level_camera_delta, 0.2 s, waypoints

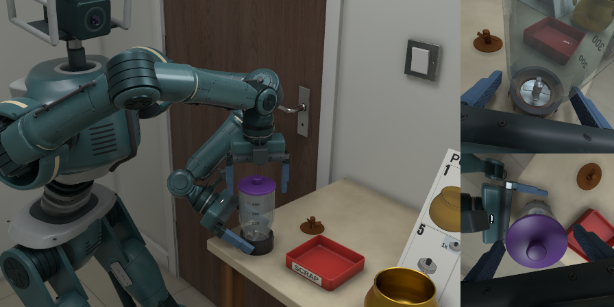R 52 629 1158, 0 100 0, 100 0 8, 106. L 50 751 1159, 83 47 -31, -35 0 -94, 106. Base. Camera 781, 0 43 90, 100 1 0

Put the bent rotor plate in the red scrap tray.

R500488500500500500500 L491498503502500505500
